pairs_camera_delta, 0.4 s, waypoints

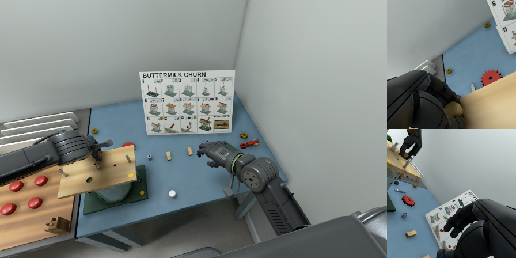R 39 98 604, -30 32 90, -64 -77 7, 25, tips 12 20 104, 20 59 106, 5 58 106, -8 34 55, -18 33 50. L -325 89 624, 3 64 77, 50 65 -57, 11, tips 12 -25 104, 20 -50 105, 5 -48 105, -9 -36 47, -18 -35 43. Base. Camera 737, 0 -62 -79

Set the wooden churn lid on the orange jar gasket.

R: position x=+0 y=+0 z=+0 rotation rx=-0.1 ry=+0.0 rz=+0.0 grip=+1 ring ring_x=+0 ring_y=+0 ring_z=-1 little little_x=+0 little_y=+0 little_z=-1 | L: position x=+0 y=+0 z=+0 rotation rx=-0.1 ry=+0.1 rz=+0.0 grip=+7 thumb thumb_x=+0 thumb_y=+4 thumb_z=+0 index index_x=+0 index_y=-4 index_z=+1 middle middle_x=+0 middle_y=-4 middle_z=+0 ring ring_x=+0 ring_y=+0 ring_z=+0 little little_x=+0 little_y=+0 little_z=+0 | base forward=+0 left=+0 turn_left=+0.0
